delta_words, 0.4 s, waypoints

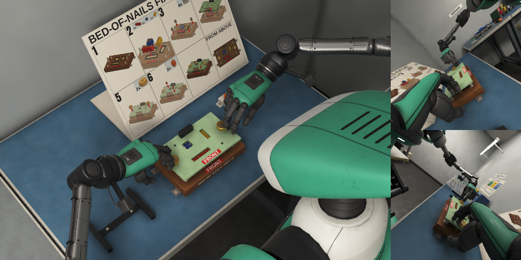R 93 1093 847, -28 93 -25, -69 -38 -62, 38, tips 15 20 124, 24 73 126, 6 72 125, -10 40 66, -21 39 60. L -100 1095 711, 29 92 25, -70 39 -61, 34, tips 15 -20 124, 25 -71 125, 6 -67 124, -10 -40 66, -22 -39 59. Camera 1156, -1 80 61, 100 1 0

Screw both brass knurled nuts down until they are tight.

R left 2 down 2 away 3 tipaway 0 open 2t500500500i500500500m499504501r500500500l501500499 L left 6 up 18 away 17 tipnear 1 ccw 4 tipleft 1 open 5t500500500i499497501m500495502r500500500l500500499
